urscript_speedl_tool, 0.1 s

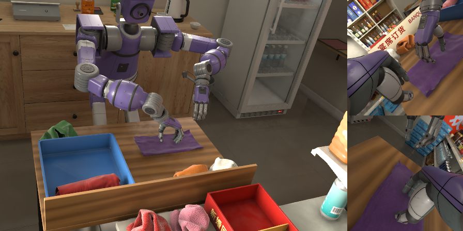R 120 901 1281, 1 100 0, 92 -1 38, 45, tips 15 17 124, 21 77 125, 4 77 125, -13 77 121. L 233 834 1393, 1 98 -17, -5 17 98, 22, tips 15 -28 124, 21 -66 125, 4 -65 126, -13 -65 121. Base. Camera 927, 8 52 85, 99 -16 0

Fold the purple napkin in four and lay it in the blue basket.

speedl(in_tool([0.000, 0.001, 0.031, 0.00, 0.00, 0.00]), a=5) # right
rq_move(136) # right
set_thumb([0.000, 0.000, 0.000]) # right
set_index([0.000, 0.000, 0.000]) # right
set_middle([0.000, 0.000, 0.000]) # right
set_ring([0.000, 0.000, 0.000]) # right
speedl(in_tool([0.000, 0.000, 0.000, 0.00, 0.00, 0.00]), a=5) # left
rq_move(195) # left
set_thumb([0.000, 0.000, 0.000]) # left
set_index([0.000, 0.000, 0.000]) # left
set_middle([0.000, 0.000, 0.000]) # left
set_ring([0.000, 0.000, 0.000]) # left
set_base([0.000, 0.000, 0.00])
